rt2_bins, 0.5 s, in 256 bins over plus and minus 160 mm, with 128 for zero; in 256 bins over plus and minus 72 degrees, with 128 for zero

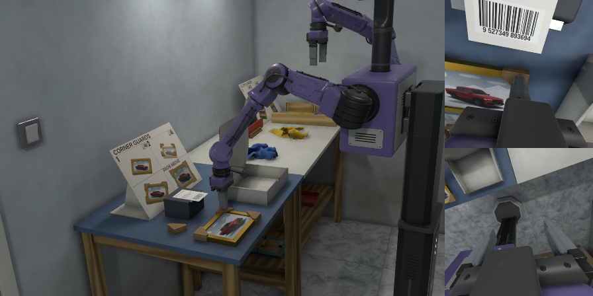R 354 -234 517, 0 0 -100, 0 -100 0, 94. L 530 265 42, 0 0 -100, 11 -99 0, 0. Base. Camera -304 1522 757, 52 -80 -31, -84 -53 -5

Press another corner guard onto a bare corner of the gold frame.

0 128 128 128 128 128 128 0 128 128 118 128 128 128 255 128 128 128
